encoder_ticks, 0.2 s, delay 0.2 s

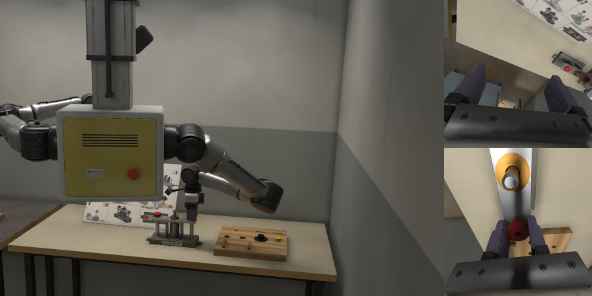R joints 20 54 -43 130 53 -99 155, 339 -264 122, 0 0 -100, 99 -14 0, 31. L joints 92 38 -81 108 95 -100 71, 489 150 384, 0 0 -100, 0 -100 0, 94. Torso joints 483. Base. Camera -1367 -161 760, 97 -12 -20, -12 -99 3
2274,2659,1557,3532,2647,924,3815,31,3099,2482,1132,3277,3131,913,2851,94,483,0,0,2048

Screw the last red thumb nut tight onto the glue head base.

2273,2658,1558,3532,2647,924,3820,46,3099,2482,1132,3277,3131,913,2851,94,483,0,0,2048
